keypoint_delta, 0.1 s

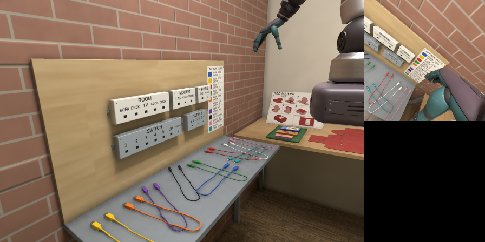R 423 -85 1091, 0 100 0, -79 0 62, 96, tips 15 -12 123, 21 106 124, 4 106 125, -13 107 122, -28 104 102. Base. Camera 1278, -1 24 97, 100 4 0

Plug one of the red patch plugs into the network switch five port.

R500500500t500500500i499500500m500491500r500498500 B500500500
